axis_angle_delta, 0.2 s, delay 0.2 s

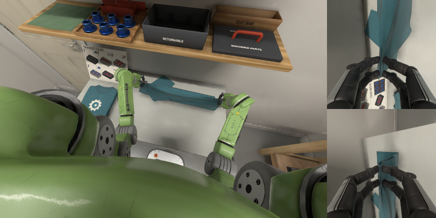R 575 -269 218, 56 0 -83, -83 0 -56, 1, tips 18 -10 145, 18 7 143, -18 8 144, -18 -9 145. L 576 329 219, 57 -1 -82, -82 0 -57, 2, tips 18 9 144, 18 -9 145, -18 -11 145, -18 8 144. Base. Camera 93 17 871, 43 12 -90, 27 -96 0

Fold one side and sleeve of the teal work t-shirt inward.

right position: -2.7 0.0 -1.9; rotation: -0.01 1.00 0.03 2.0; gripper: 0.0; thumb: 0.0 2.5 -1.5; index: 0.0 -3.3 -2.2; middle: 0.0 -3.3 -2.3; ring: 0.0 3.5 -2.4
left position: -2.6 0.0 -1.9; rotation: 0.07 1.00 -0.01 1.9; gripper: 0.0; thumb: 0.0 -2.4 -1.4; index: 0.0 3.5 -2.4; middle: 0.0 3.6 -2.4; ring: 0.0 -3.3 -2.2
